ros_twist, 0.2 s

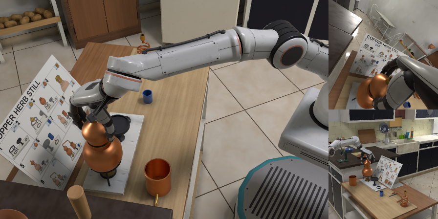R 627 581 1012, 0 -2 -100, 100 0 0, 82, tips 21 13 177, 34 115 178, 9 116 178, -14 60 79, -31 60 72. Camera 59 1012 1788, 41 -56 -72, -82 -56 -3

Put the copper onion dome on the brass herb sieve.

twist: {linear: {x: 0.000, y: 0.000, z: -0.019}, angular: {x: 0.00, y: 0.00, z: 0.00}}
gripper: {position: 0.067}
thumb: {thumb_x: 0.000, thumb_y: 0.000, thumb_z: 0.000}
index: {index_x: 0.000, index_y: 0.000, index_z: 0.000}
middle: {middle_x: 0.000, middle_y: 0.000, middle_z: 0.000}
ring: {ring_x: 0.000, ring_y: 0.000, ring_z: 0.000}
little: {little_x: 0.000, little_y: 0.000, little_z: 0.000}
